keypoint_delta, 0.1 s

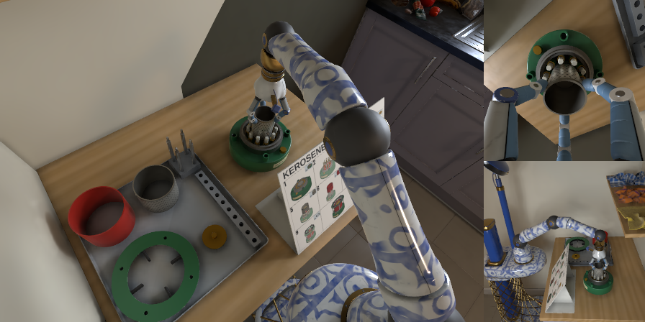R 104 610 564, 0 100 -1, -91 0 41, 61, tips 0 -37 147, 34 20 146, -34 20 146. Base. Camera 1636, 4 84 54, 100 -5 0

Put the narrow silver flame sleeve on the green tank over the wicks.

R501503499486501507513500495t500515496i479488493m520489494 B500500500
